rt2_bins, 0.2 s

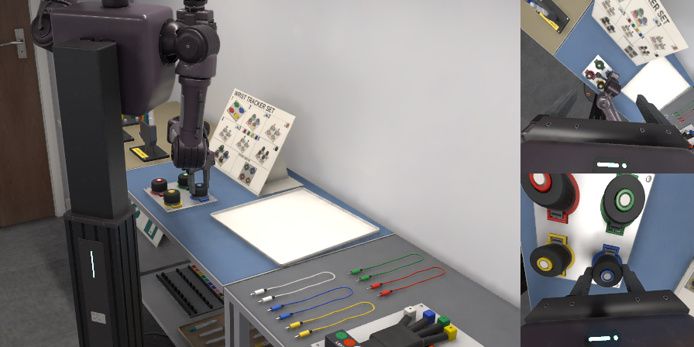R 361 -79 45, 0 0 -100, 92 -39 0, 53. L 439 -49 501, 0 0 -100, 0 -100 0, 110. Base. Camera -1547 -992 971, 87 32 -38, 34 -94 0

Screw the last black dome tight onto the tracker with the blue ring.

0 128 128 128 128 129 49 154 128 128 128 128 128 128 0 128 128 128
